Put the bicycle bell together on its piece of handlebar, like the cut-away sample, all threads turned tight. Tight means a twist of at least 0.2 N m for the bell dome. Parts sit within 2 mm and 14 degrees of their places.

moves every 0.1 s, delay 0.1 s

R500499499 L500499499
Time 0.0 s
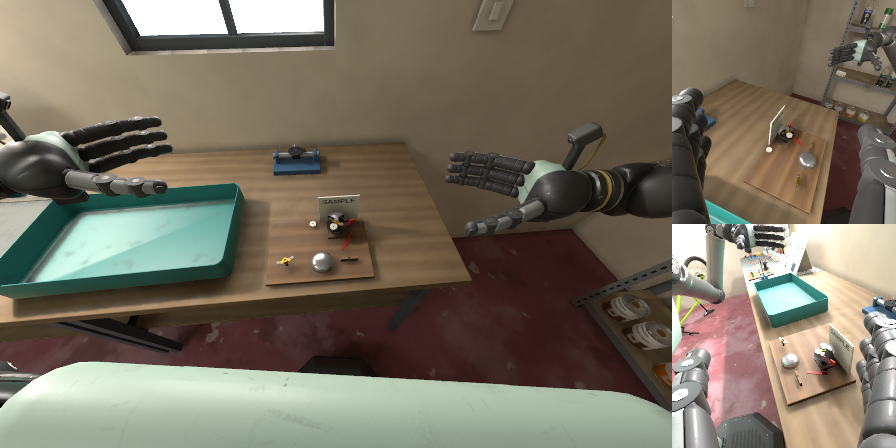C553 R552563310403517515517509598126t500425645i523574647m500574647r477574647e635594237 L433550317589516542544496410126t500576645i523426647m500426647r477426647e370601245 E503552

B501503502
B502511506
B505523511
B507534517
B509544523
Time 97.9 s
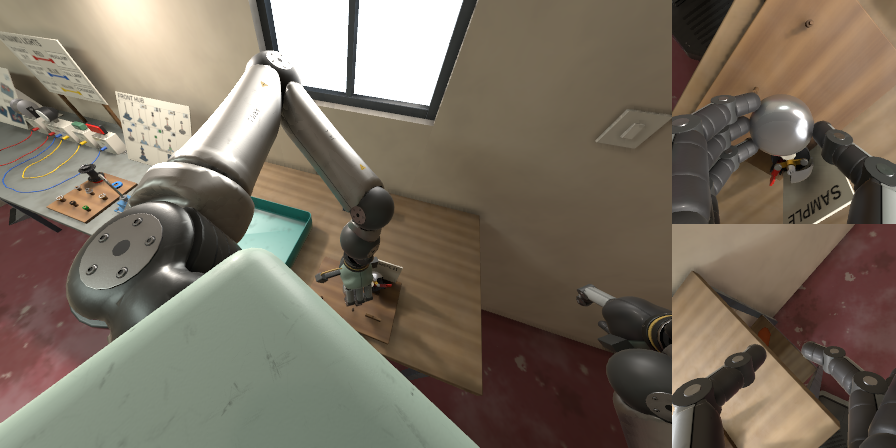C553 R625611277539582543544524414030t500475645i523603629m500523647r477598633e604616188 L512644310500600499464501593052t500533645i523472646m500464647r477470646e464538357 E542552

L505476539501469500500
L504480540501469500500
L505483540501468500500
L504487540500468501500e487494498
L505491539500469500500e493495498
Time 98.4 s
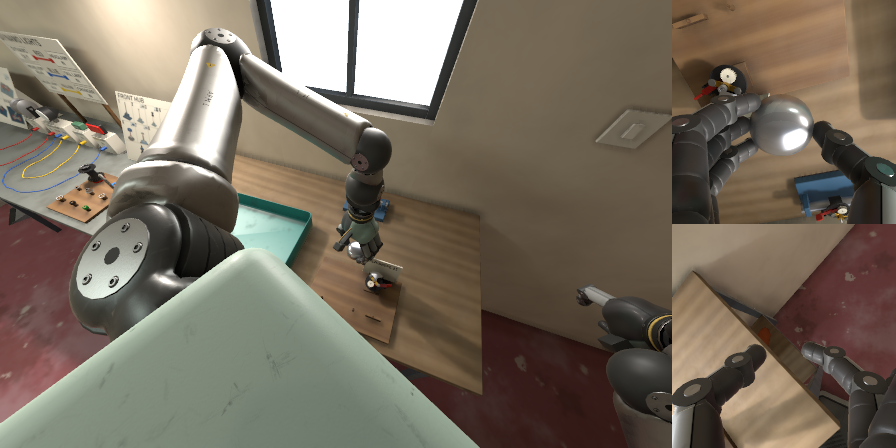C553 R625611277539582543544524414030t500475645i523603629m500523647r477598633e604616188 L515633333500600500417501556052t500533645i523472646m500464647r477470646e451534356 E542552

L505493539501469500500
L504494538501469500500
L504496539501468500500
L504499539501469500500
L505501540501469500500
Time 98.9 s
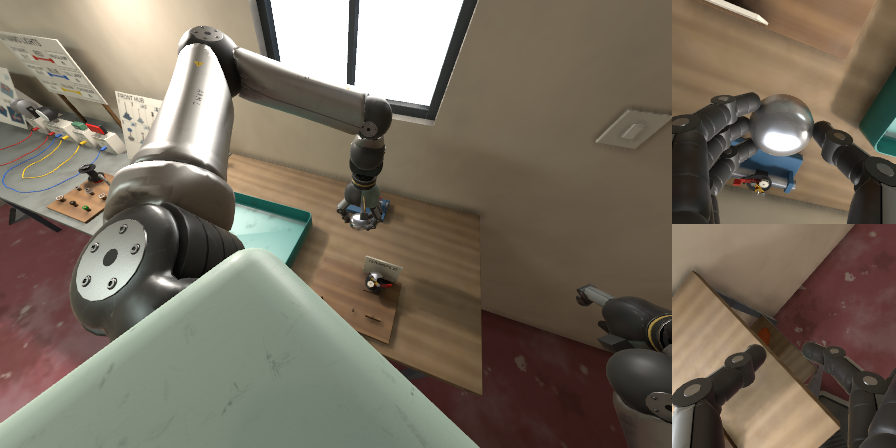C553 R625611277539582543544524414030t500475645i523603629m500523647r477598633e604616188 L518630355501600500400501498052t500533645i523472646m500464647r477470646e449535356 E542552

L505502540501468500500e512501501
L505504541501469500500
L505506543502469500500
L505509543502469500500
L505512544501469500500
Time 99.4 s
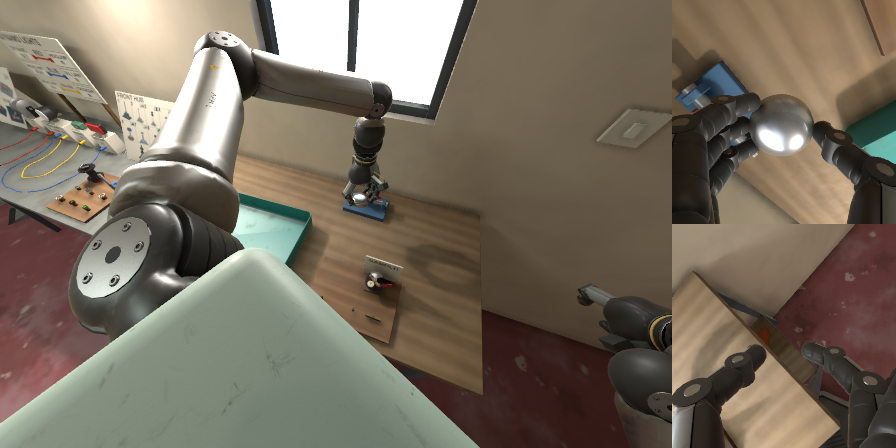C553 R625611277539582543544524414030t500475645i523603629m500523647r477598633e604616188 L521632379500600500419500441052t500533645i523472646m500464647r477470646e457538357 E542552

L505516544501471500500
L505518541501474500500
L504518535501479500500
L503517525502486500500
L502516517502492500500
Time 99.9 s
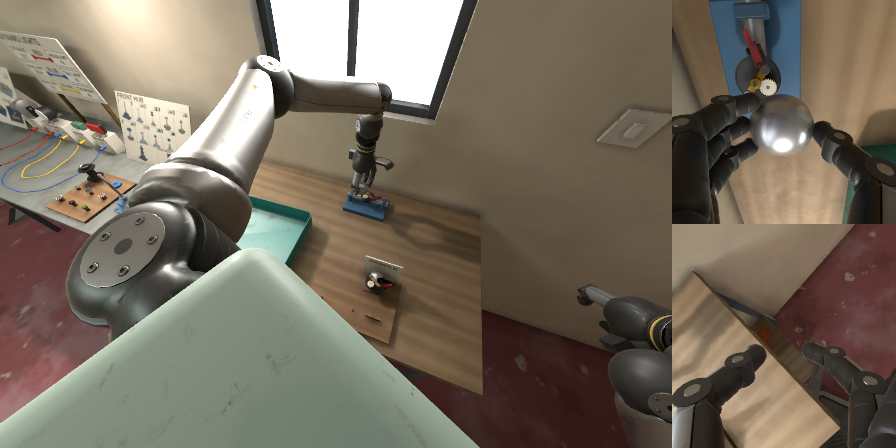C553 R625611277539582542544524414030t500475645i523603629m500523647r477598633e604616188 L524642401500600500456499410052t500533645i523472646m500464647r477470646e471547356 E542552

L501511509501496500500
L500505502
hold
L499499499
hold
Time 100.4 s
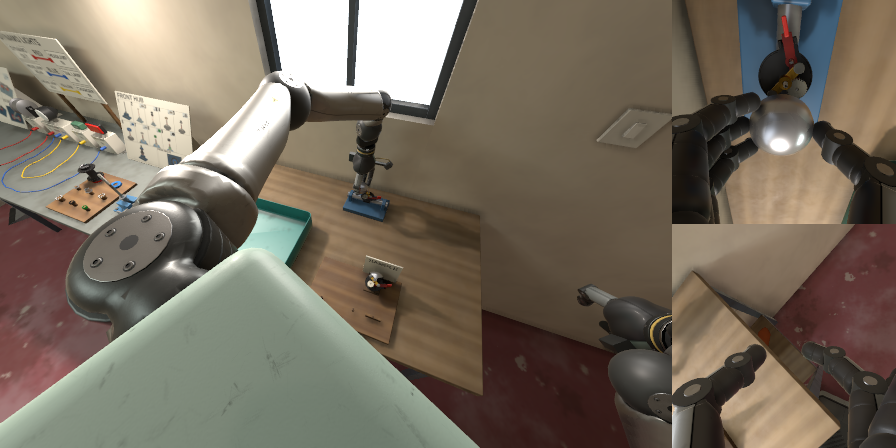C553 R625611277539582543544524414030t500475645i523603629m500523647r477598633e604616188 L525646405500600500462500408052t500533645i523472646m500464647r477470646e475550356 E542552

hold
L506498496500500499500
L512497493r500503499
L515499491e515498496
L516503491e518500496
L512505494e515506497
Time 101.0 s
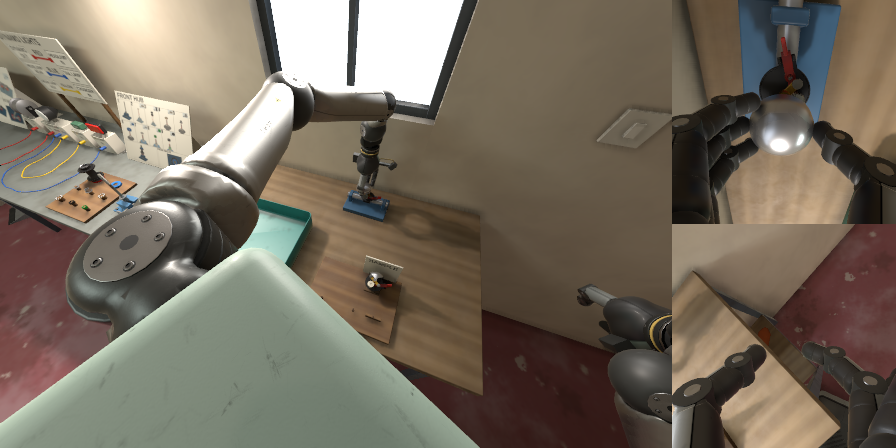C553 R625611277539582543544524414030t500475645i523603629m500523647r477598633e604616188 L530647403500600500461500408052t500533645i523472646m500464647r477471646e479549355 E542552

L507506495
L502505497
L500503499
hold
hold
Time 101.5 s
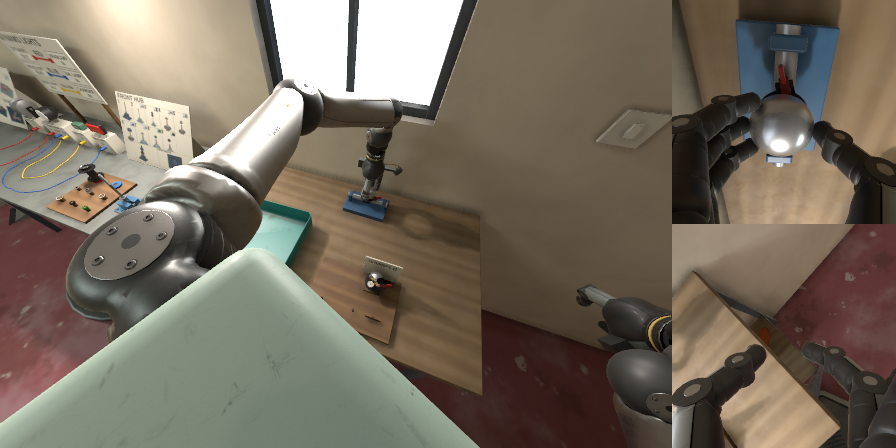C553 R625611277539582543544524414030t500475645i523603629m500523647r477598633e604616188 L533650402500600500462500408052t500533645i523472646m500464647r477471646e481552355 E542552

hold
L499500498
L499502498
L499504498
L499504499
L499503499
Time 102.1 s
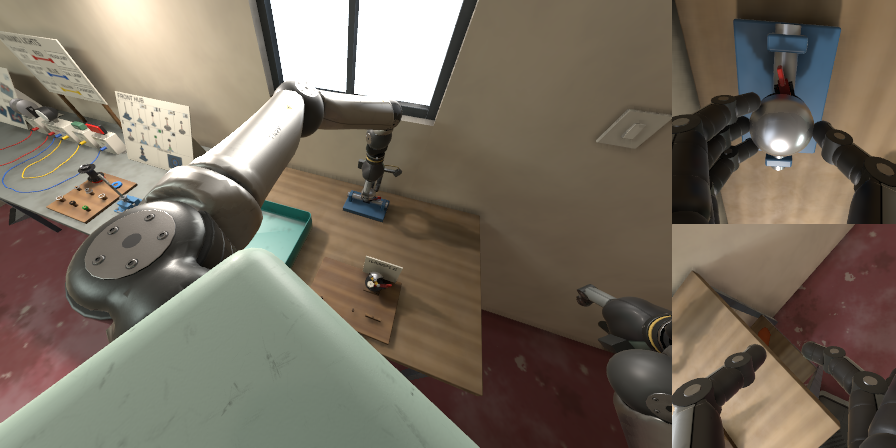C553 R625611277539582543544524414030t500475645i523603629m500523647r477598633e604616188 L533652402500600500462500408052t500533645i523472646m500464647r477471646e481553355 E542552

hold
L499499499
L500499499
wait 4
L500498499500512500500
L500498499500524500500
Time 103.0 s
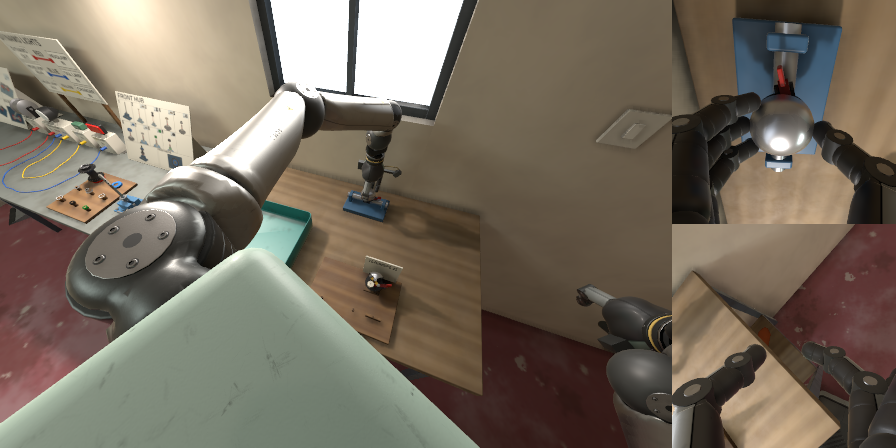C553 R625611277539582543544524414030t500475645i523603629m500523647r477598633e604616188 L533652402500600500459500409052t500534645i523472646m500464647r477471646e482553355 E542552

L500497499500527500500
L500496499500527500500
L500496500500528500500
L500496500499527500500
L500497500499527500500t500491499m500507499
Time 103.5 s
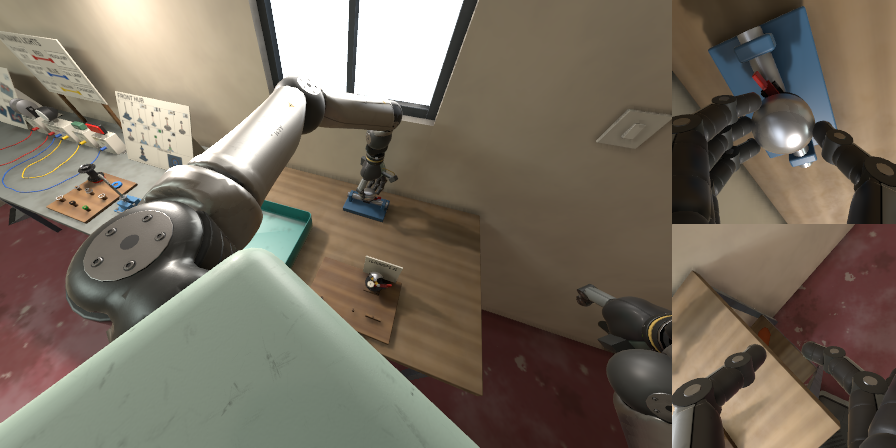C553 R625611277539582543544524414030t500475645i523603629m500523647r477598633e604616188 L533651402500600500419500441050t500534645i523472646m500466647r477472646e482550354 E542552

L500497500500530500500t500490498i500502500m500508499r500502500e504502499
L500497500500539500500
L500498500500548500500e503504499
L501498499499554500500
L500499499499555500500t500493499i500499500m500506499r500499500e505502500
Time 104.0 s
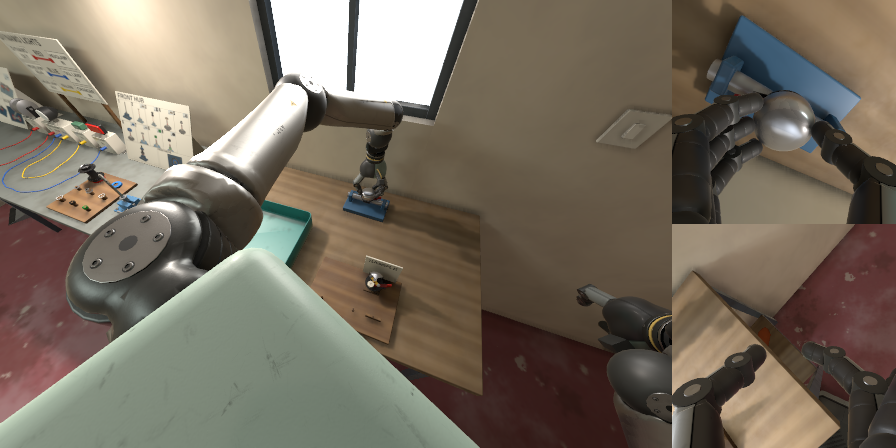C553 R625611277539582543544524414030t500475645i523603629m500523647r477598633e604616188 L533650402500600500400500510048t500533645i523474646m500468647r477474646e483549354 E542552

L501499499499555500500t500494499i500498500m500505499r500498500
L500500499499554500500e505504499
L501499499499554500500
L501499499499554499500e503503499
L501499498499555499500t500495499e503502500
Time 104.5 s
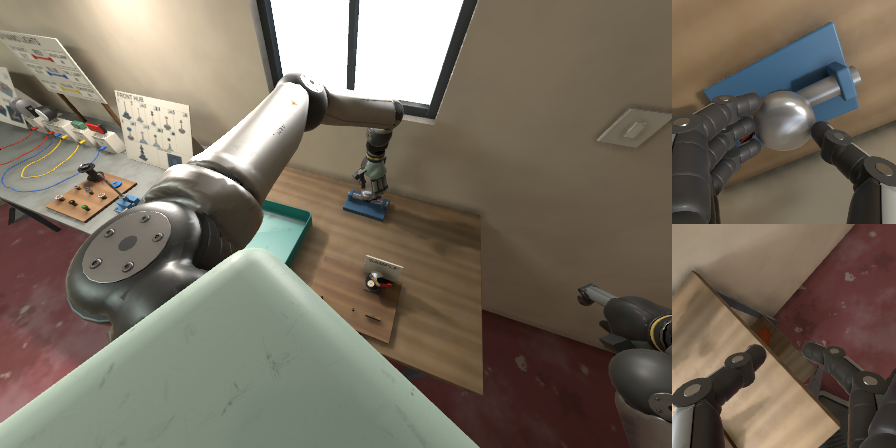C553 R625610277539582543544524414030t500475645i523603629m500523647r477598633e604616188 L533649402500600499458500591047t500532645i523472646m500468647r477473646e483548354 E542552

L498501497499555500500t500495499i500501500m500505499r500501500e503504500
L499501498500555500500e503505500
Re503499502 L499501498500555500500
L498501498499554501500t500496500m500506499e506501499
L498501499499553501500e506504499
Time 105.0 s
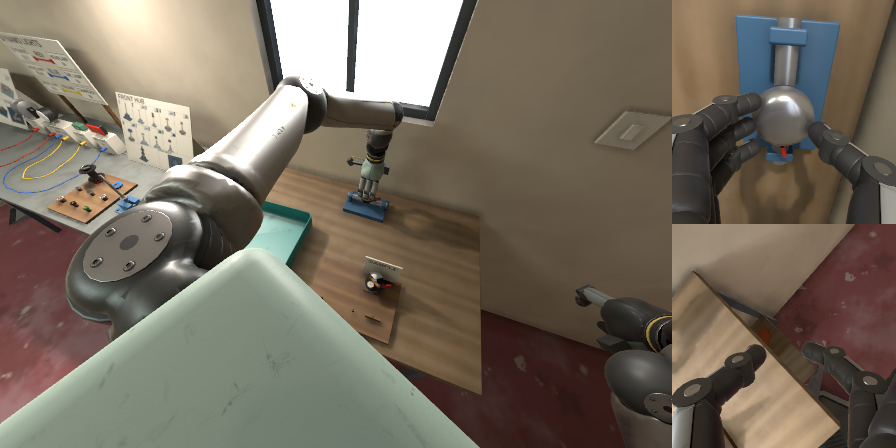C553 R625612277539582543544524414030t500475645i523603629m500523647r477598633e604616188 L534650402500600500557500582043t500529644i523473646m500469646r477473646e483549354 E542552

L498501499499554500500e502506499
L498501500500554500500i500501500m500507499
L498502500500554500500e503501499
L498501500499554501500e505504500
Re500502503 L499502500499554501500
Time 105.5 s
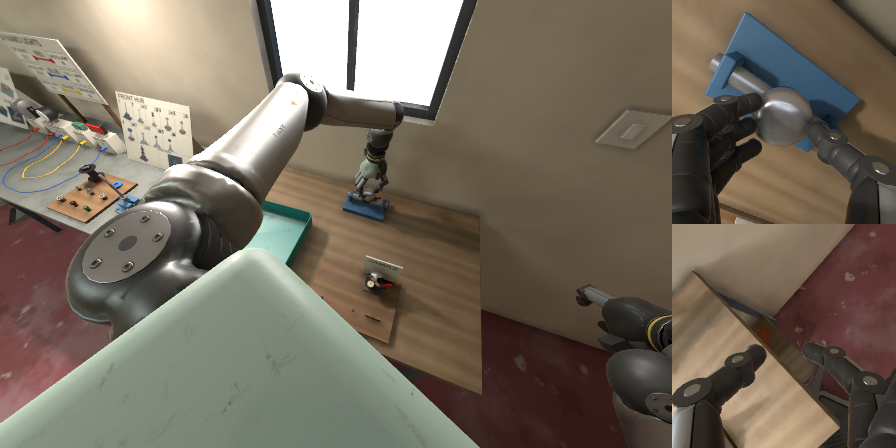C553 R625612277539582543544524414030t500475645i523603629m500523647r477598633e604617189 L533650402500600500600500494042t500529645i523474646m500469646r477473646e483550355 E542552

L499502500500553500500m500505500
L499502500500543500500t500499500m500501500
L498502499499531500500t500501500i500499500m500499500e504501499
L499502499499520500500m500498500r500499500
L499502499500510500500t500502500i500498500m500498500r500498500
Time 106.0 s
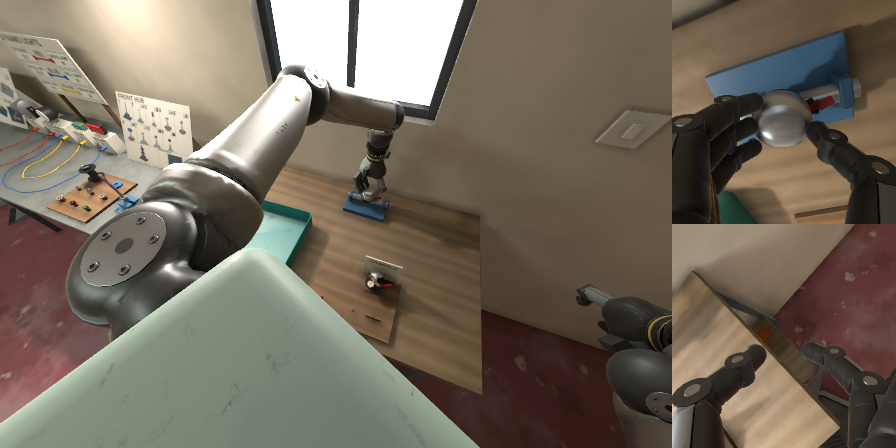C553 R625611277539582543544524414030t500475645i523603629m500523647r477598633e604616188 L533650402500600500566500425043t500529645i523474646m500469646r477473646e484546354 E542552

L498501499500504500500t500502500i500498500m500498500
Lt500504500i500496500m500497500r500496500
Lt500509500i500492500m500493500r500493500
Lt500510500m500492500r500493500
Li500494501m500494501r500494501
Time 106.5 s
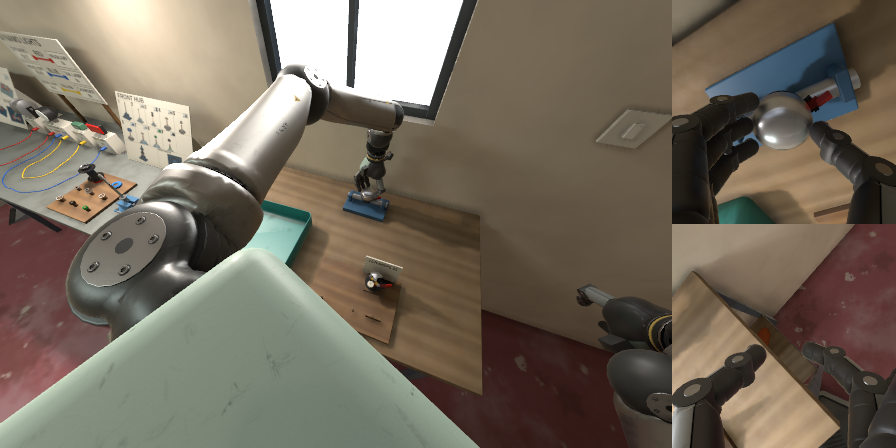C553 R625611277539582543544524414030t500475645i523603629m500523647r477598633e604616188 L533650402500600500561500421053t500534644i523468646m500464646r477468646e484546354 E542552

Lt500503501m500499501
L499499498500494500500t500499501m500503501r500499501
L499499499500483500500t500498500m500504500
L499499499501469500500
L499500498501456500500m500502500
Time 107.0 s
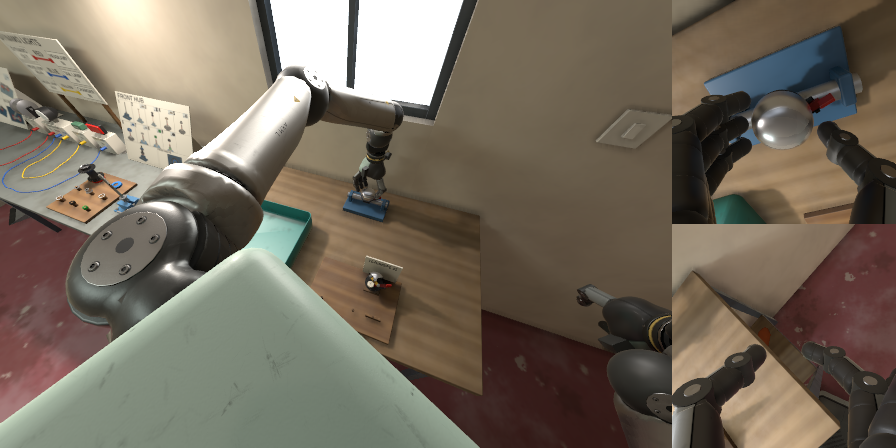C553 R625611277539582543544524414030t500475645i523603629m500523647r477598633e604616188 L533650402500600500575500434058t500538645i523464647m500462647r477464647e483547354 E542552

L499499499501449500500
L499499498501446500500m500501500
L500499498501446500500
L499500498501446500500
L499499498501446500500
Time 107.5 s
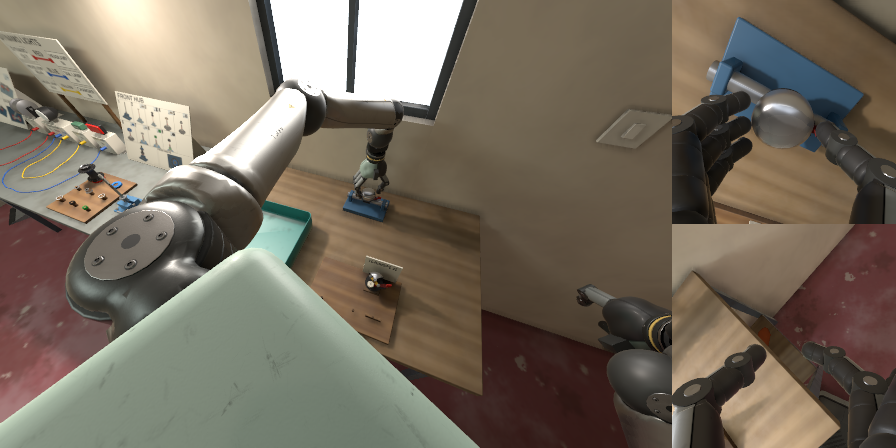C553 R625611277539582543544524414030t500475645i523603629m500523647r477598633e604616188 L533650402499600500597501525056t500537645i523464647m500464647r477464647e482553354 E542552

L499499499501446500500
L499499499501446499500
L500499498501446499500e503504500
L499499498500446500500e506500497
L500498498501446500500e506500499
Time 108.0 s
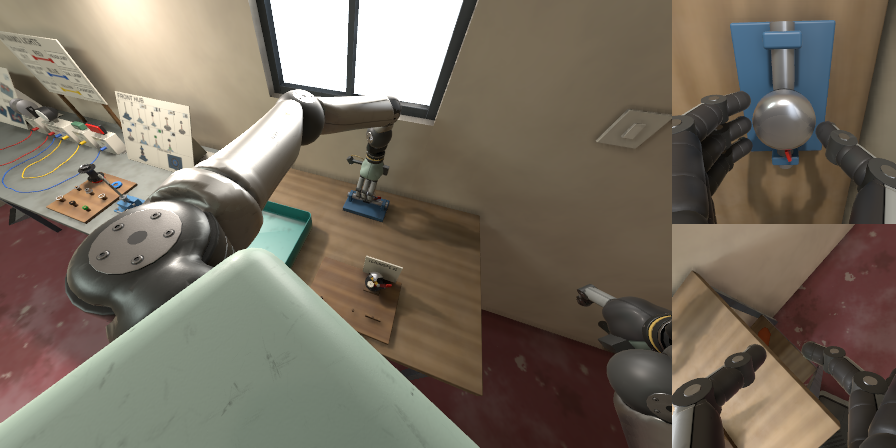C553 R625611277539582543544524414030t500475645i523603629m500523647r477598633e604616188 L533650402500600500528500596056t500537645i523464647m500464647r477464647e482556354 E542552

L499499498501446500500
L499499499501446500500e506501499
L499499499501447500500
L500498498501447500500e504501498
L498500498500446500500e504499498
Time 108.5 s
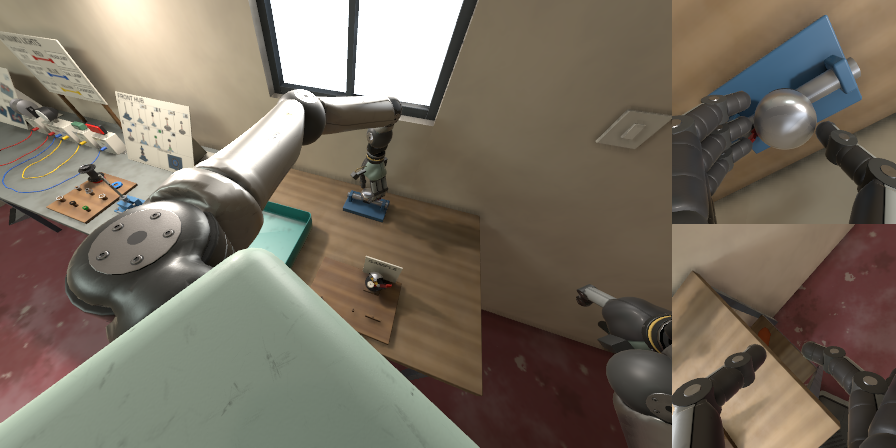C553 R625612277539582543544524414030t500475645i523603629m500523647r477598633e604616188 L533651402500600500432500573056t500537645i523464647m500464647r477464647e482557354 E542552

L500499499501446499500
L500499498501445500500e504501498
L498499498501446500500e503500499
L499498499501446500500e504499498
L498500498501447500500
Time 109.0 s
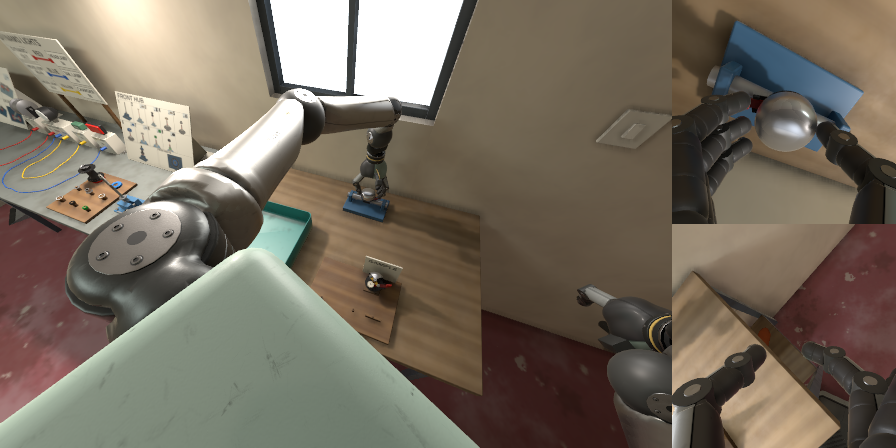C553 R625611277539582543544524414030t500475645i523603629m500523647r477598633e604616188 L533651402500600500402500479056t500537645i523464647m500464647r477464647e481556355 E542552

L500499499501446500500e505501498
L499499498501446500500e505499499
L500498498501452499500t500497500i500504500m500504500r500504500e502499500
L499499498501464499500t500493500i500507500m500507500r500507500
L499499499500475500500t500490500i500510500m500510500r500510500
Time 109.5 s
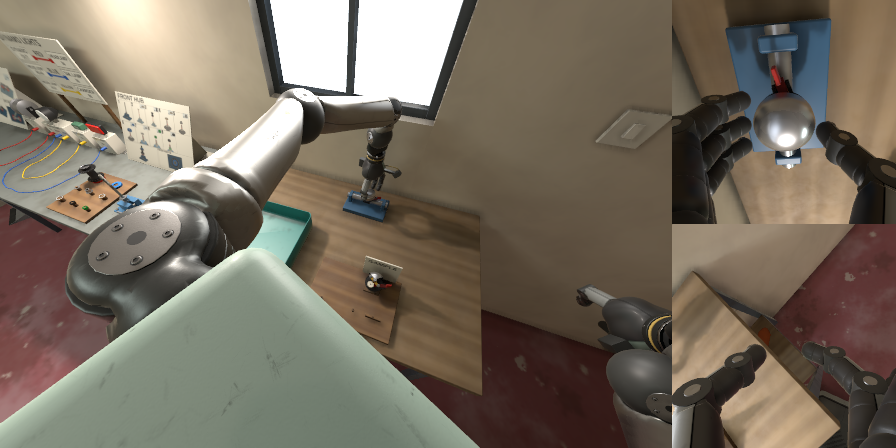C553 R625612277539582543544524414030t500475645i523603629m500523647r477598633e604616188 L533651402500600500461500408054t500537645i523465647m500465647r477466647e480556355 E542552

L499499499500485500500t500495500i500506500m500501500r500505500
L499499498500499500500t500501500i500506500r500505500
L498500499500515500500t500497499i500501499m500503499r500500499
L499500499500531500500t500494499i500501499m500506499r500502499
L500499499500544500500t500490498i500502499m500507499r500502499
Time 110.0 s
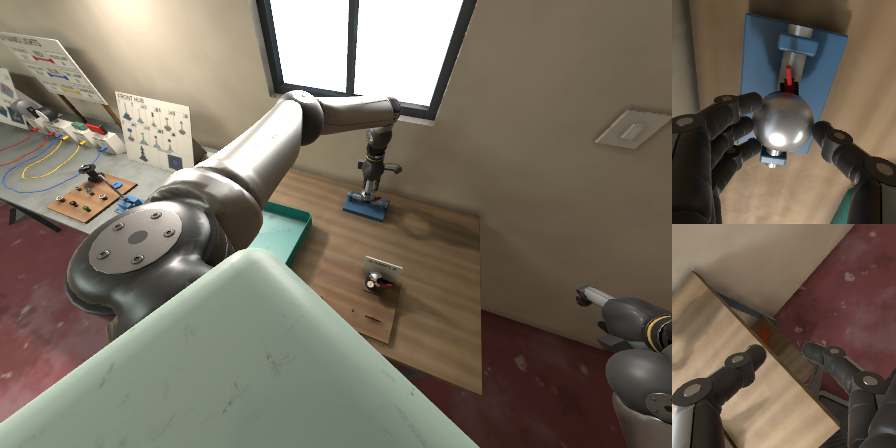C553 R625612277539582543544524414030t500475645i523603629m500523647r477598633e604616188 L533651402500600500463500407049t500533645i523474647m500467647r477473646e481556355 E542552

L500499499499552500500e507490498
Re500501503 L500499499499554500500m500507499r500503500
L500498499500554500500t500493499m500506499r500501500
L500499500500554500500t500494499i500499500m500505499
L500500499499554500500r500499500e507498498
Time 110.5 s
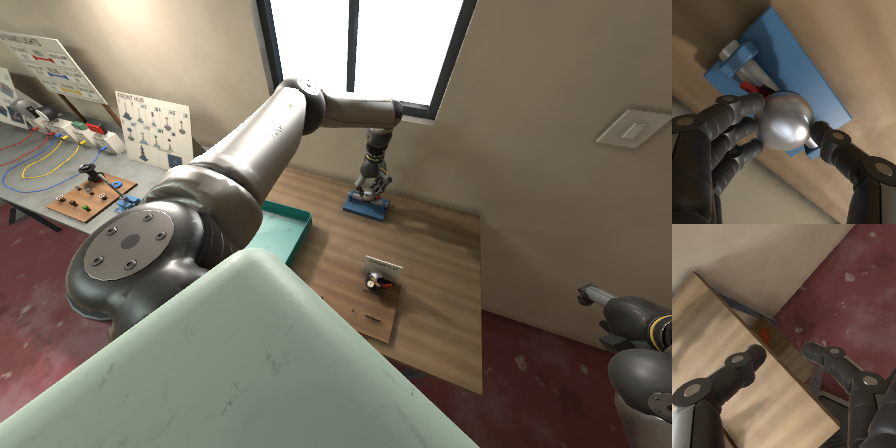C553 R625611277539582543544524414030t500475645i523603629m500523647r477598633e604616188 L533650402500600500402500480046t500532645i523475646m500469647r477475646e482550355 E542552

L500500499499554500500e505502499
L500500500499554500500
L500500500499554500500e505504499
L501500499499554499500
L500501498499554499500e502504500
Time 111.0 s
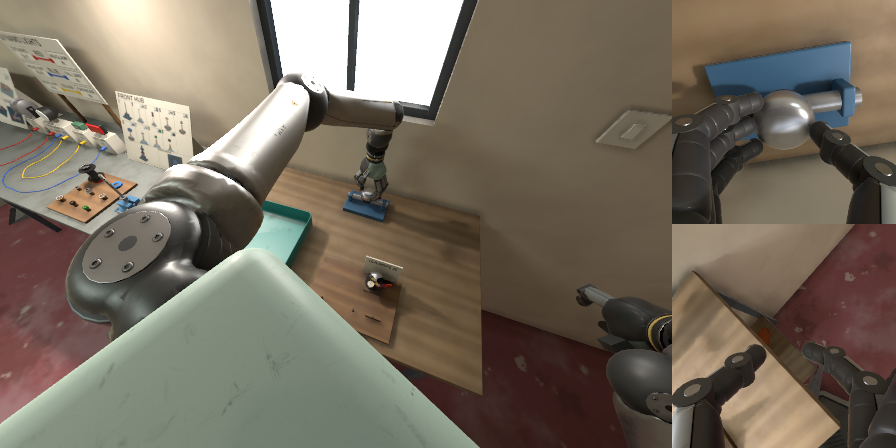C553 R625611277539582543544524414030t500475645i523603629m500523647r477598633e604616189 L533649402500600500432500573045t500531644i523474646m500468646r477475646e483548354 E542552

Re498498500 L501500498499555500500t500496500e504505499
L500501498499554500500
L500501498499555500500t500496500i500501500m500505500r500501500e505502499
L500501498499554500500e504505499
L499501498499553500500e503505499
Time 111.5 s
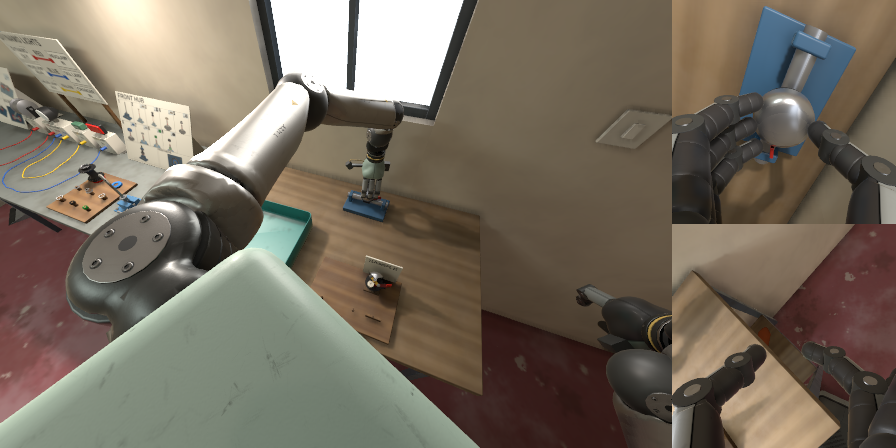C553 R625611277539582543544524414030t500475645i523603629m500523647r477598633e604616188 L533650402500600500529500596043t500529645i523474646m500469646r477475646e483550354 E542552

L499501498499554500500
L499502498499554500500e504503498
L499502498500554500500e502505500
Re500500502 L499501498500553500500t500496499i500502500m500507499r500501500e503504499
L499502499499553501500
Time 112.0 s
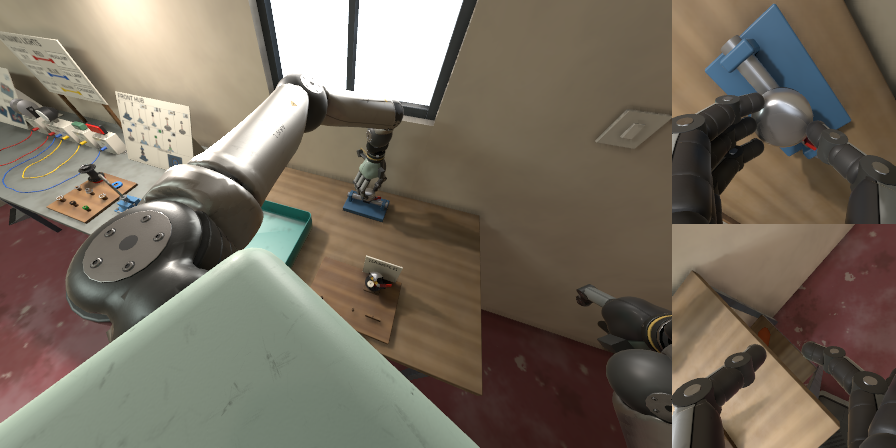C553 R625612277539582543544524414030t500475645i523603629m500523647r477598633e603617188 L533651402500600500597500525042t500528645i523475646m500469647r477475646e483551354 E542552

L499502499499554501500r500502500e505504499
L499502499499555500500
L499502499499549500500t500499500m500503500r500501500
L499502499500537500500t500501500i500499500m500500501r500499500
L499501500500525499500m500499500
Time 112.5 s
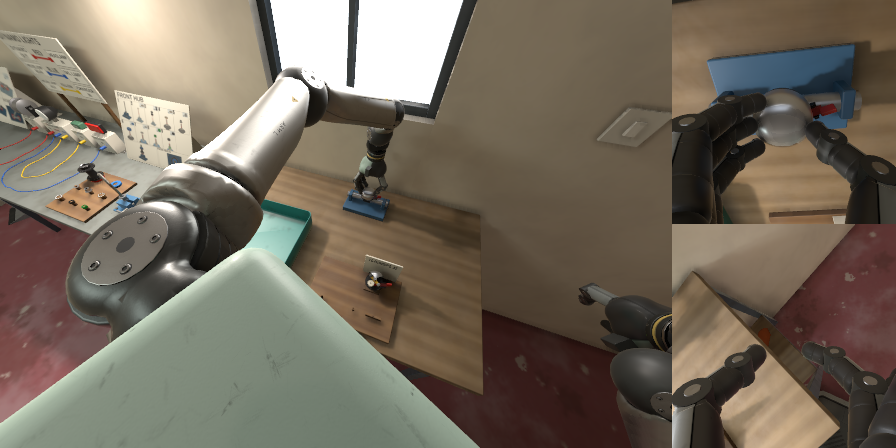C553 R625610277539582543544524414030t500475645i523603629m500523647r477598633e604616189 L533649402499600500576501435041t500528644i523477646m500470647r477476646e484545354 E542552

L500501500500514500500t500501500i500498500m500499500r500498500
L500502500500507500500t500501500i500498500m500499500r500498500
Lt500502500i500498500m500499500r500498500
Lt500506500i500494500m500495500r500494500
Lt500509500i500491500m500493499r500490500
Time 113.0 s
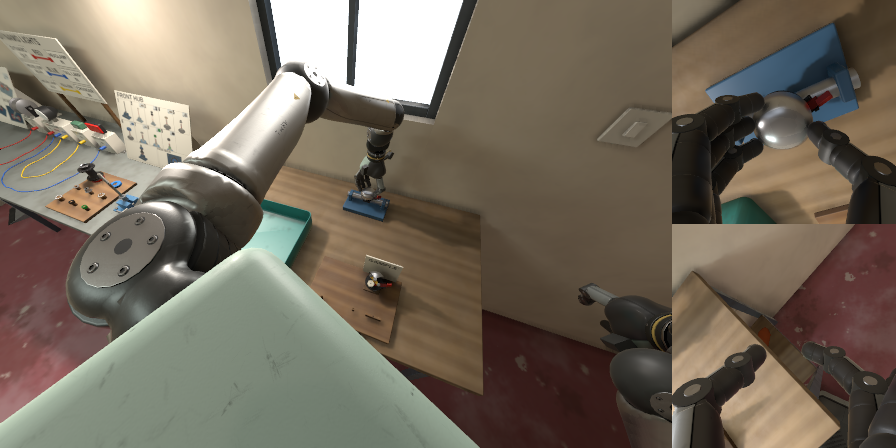C553 R625610277539582543544524414030t500475645i523603629m500523647r477598633e604616189 L533649402500600501561500421045t500530644i523474646m500467647r477474646e484545354 E542552

Lt500510501m500492500
Li500494501m500497500
L499498498500493500500t500502500m500501500
L499498498500482500500t500499500i500498500m500503500
L499499499500469500500m500504500
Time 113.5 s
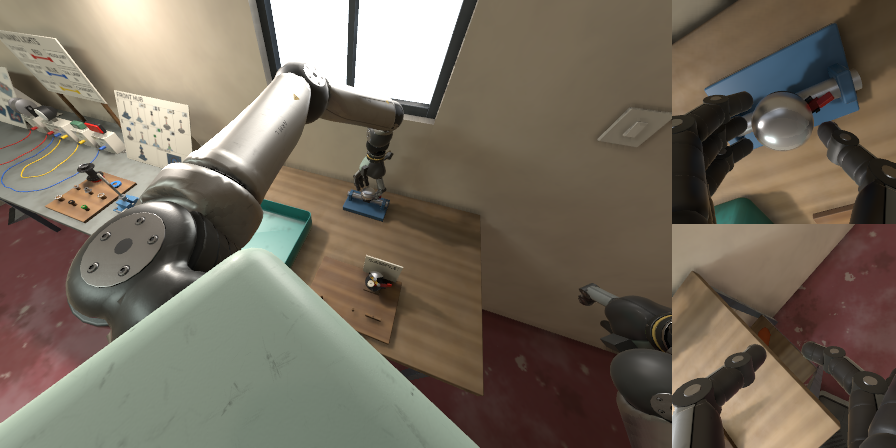C553 R625610277539582543544524414030t500475645i523603629m500523647r477598633e604616188 L533649402500600500567500426060t500539645i523465647m500461647r477465646e483546354 E542552

L499499499501456500500e500517501
L499500498501449500500
L498500498501447500500r500500501
L499499499501446500500
L500499498501446500500
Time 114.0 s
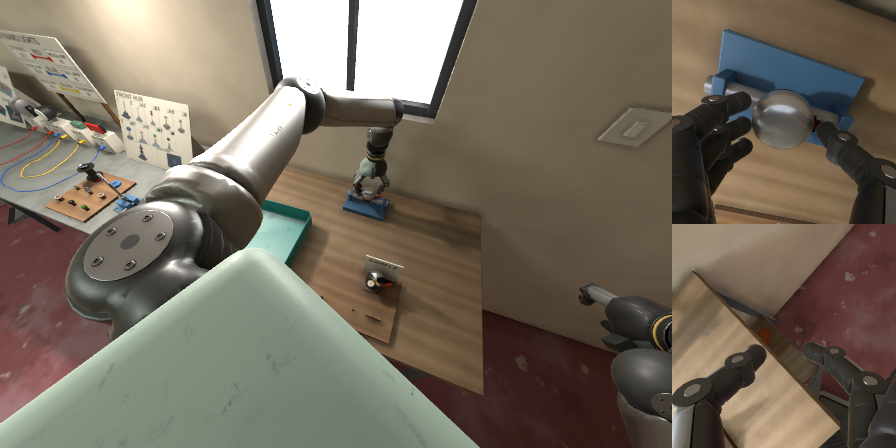C553 R625610277539582543544524414030t500475645i523603629m500523647r477598633e604616188 L533649402500600500600500506056t500538645i523464646m500464647r477464646e482552354 E542552

L500499498501447500500
L499499498501447500500e504505498
L499499498501446500500
L500498499501446499500e505502500
L499500499501446500500e506500498
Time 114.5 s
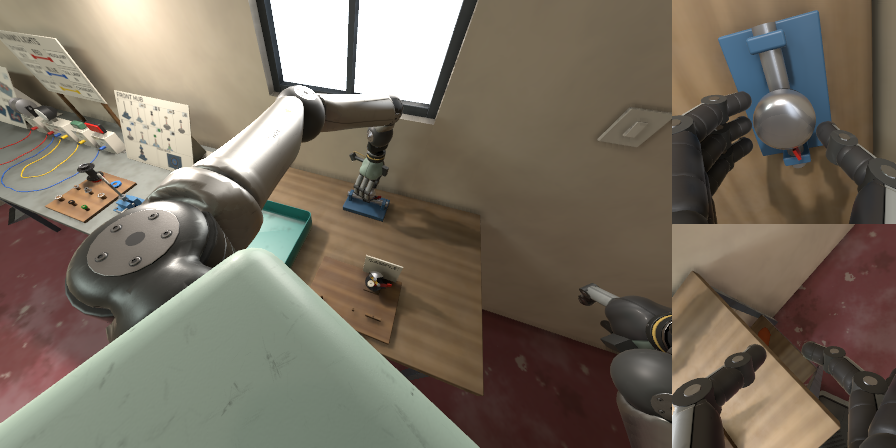C553 R625610277539582543544524414030t500475645i523603629m500523647r477598633e604616188 L533649402500600500547500588056t500538645i523464646m500464647r477465647e481555354 E542552

L499499498501446500500
L500499498501446499500e502503500
L499499499501445500500e505499498
Re500500502 L499499498500446500500
L499499498500447500500e505502498
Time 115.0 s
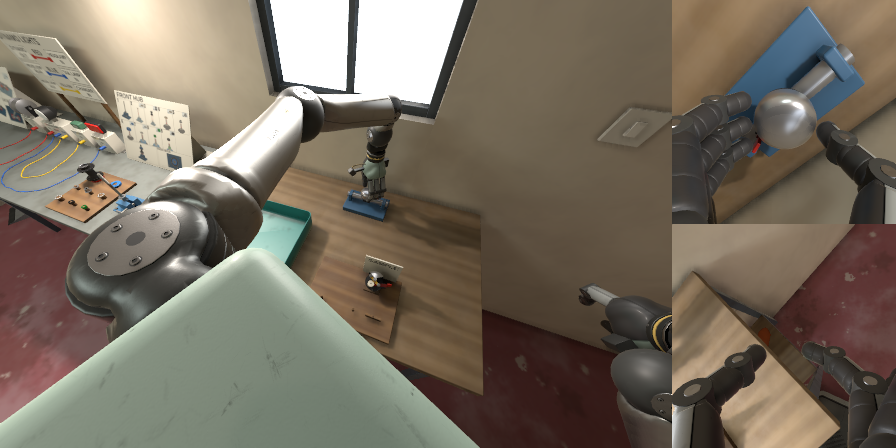C553 R625610277539582543544524414030t500475645i523603629m500523647r477598633e604616189 L533649402500600500448500585056t500538645i523464646m500464647r477465647e482555354 E542552

Re500499501 L499499499501446500500e503499499
L499499498501446500500
L499498498501446500500e503503499
L498500498501446500500e502501499
L500498499501446500500e504500498
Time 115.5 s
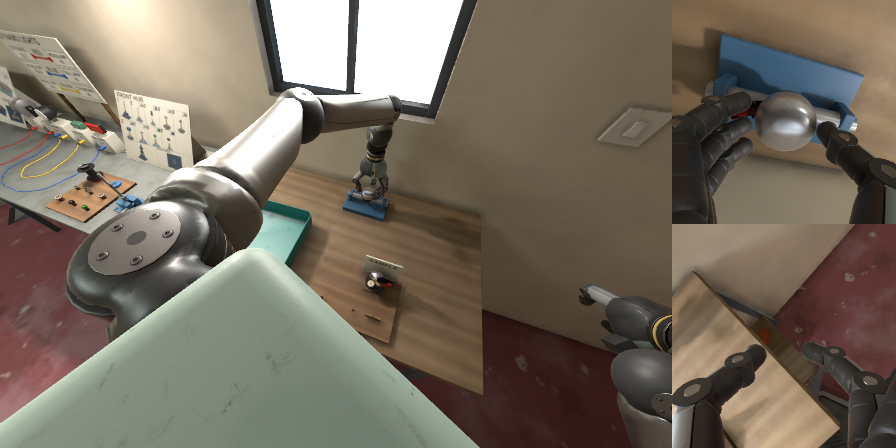C553 R625610277539582543544524414030t500475645i523603629m500523647r477598633e604616188 L533649402500600500400500500056t500538645i523464646m500464647r477465647e481555355 E542552

Re499500502 L499499499501446500500e504500499
L499499499501446500500
L499499498501446500500e504501499
L499500498501453500500t500497500i500503500m500504500r500504500
L500498499501464499500t500493500i500507500m500507500r500505500e502501500
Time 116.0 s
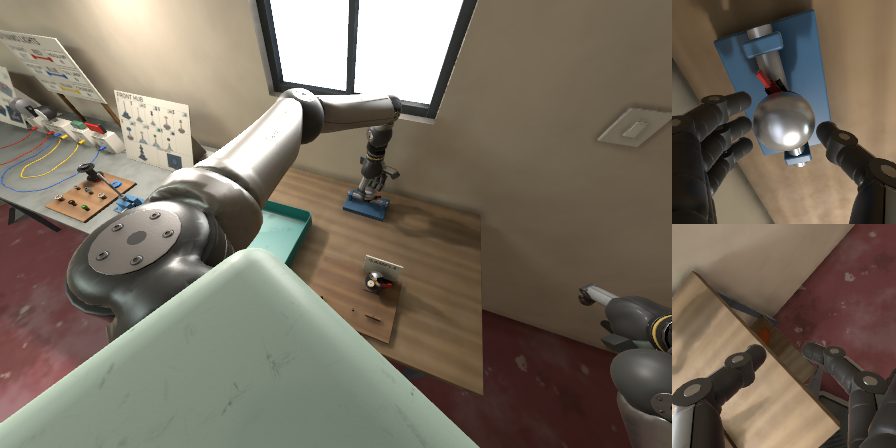C553 R625610277539582543544524414030t500475645i523603629m500523647r477598633e604616188 L533649402500600500448500415056t500538645i523464646m500464647r477465647e481555355 E542552

L499499498500474500500t500490500i500510500m500510500r500505500
L499499498500485500500t500495500i500505500m500501500r500506500e505499498
L499499498500500500500t500501500i500505500m500499500r500506500
L499499499500515500500t500499499i500499500m500502499r500501499
L499500499500530500500t500495499i500501500m500505499r500501499
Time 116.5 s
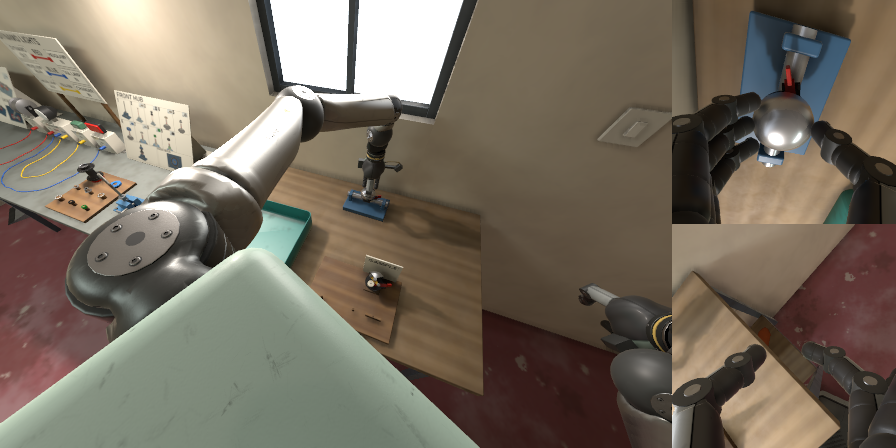C553 R625610277539582543544524414030t500475645i523603629m500523647r477598633e604616188 L533649402500600500473500404049t500533645i523473646m500466647r477473647e481555355 E542552

L500499499500544500500t500491498i500502499m500507499r500501499
L499499499500552500500t500490498i500503499r500502499
L499499499499554500500t500494499i500501500m500505499r500501500
L500499500499554500500
L500500500499553500500
